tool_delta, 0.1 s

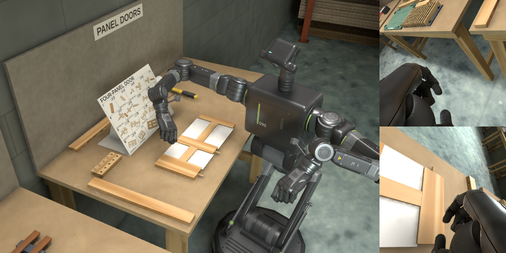R -91 1009 1340, -17 98 -13, 60 0 -80, 10, tips 18 29 106, 18 65 108, 6 44 74, -10 40 66, -21 39 59. L 341 945 926, 0 100 -1, 88 1 48, 15, tips 17 -26 106, 17 -68 108, 6 -44 74, -10 -40 66, -22 -39 59. Base. Camera 1100, 1 57 82, 100 -1 0

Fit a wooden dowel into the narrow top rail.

R489493503503495511501t500499500i500500500m500500500r500501500l500500500 L500500500t500501500i500500500m500500500r500500500l500500500 B500500500
